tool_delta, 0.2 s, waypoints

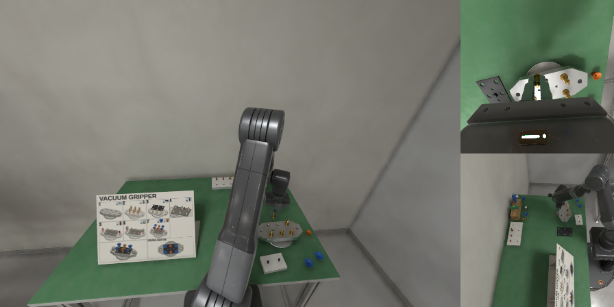R 224 653 540, 0 100 1, 100 0 -8, 11. Base. Camera 1601, 0 49 87, 100 0 0

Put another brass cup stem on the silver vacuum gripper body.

R477519507499500500490 B500500500
